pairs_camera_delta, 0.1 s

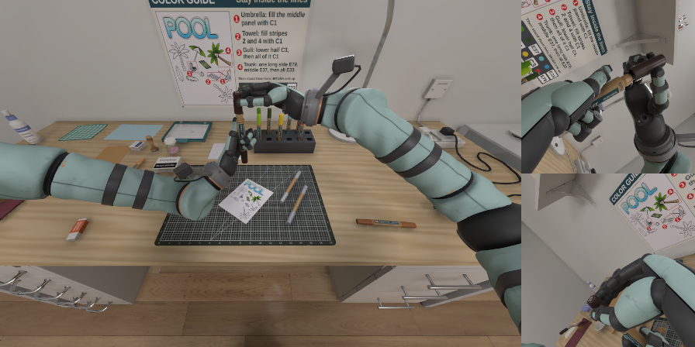R -36 -134 313, -94 24 -25, -35 -65 68, 6, tips 11 28 104, 19 47 104, 8 47 105. L 8 -80 352, 89 -29 -35, 1 78 -63, 0, tips 55 -81 66, 19 -37 48, 4 -36 46. Base. Head 0 23. Camera 430, 0 -72 -69

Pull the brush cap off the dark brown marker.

R: position x=+0 y=-5 z=-5 grip=-6 thumb thumb_x=+5 thumb_y=+21 thumb_z=-8 index index_x=-1 index_y=-7 index_z=-3 middle middle_x=-4 middle_y=-11 middle_z=-6 | L: position x=+0 y=+0 z=+0 thumb thumb_x=+0 thumb_y=+1 thumb_z=+1 index index_x=+0 index_y=-3 index_z=-3 middle middle_x=+0 middle_y=-5 middle_z=-3 | base forward=+0 left=+0 turn_left=+0.0
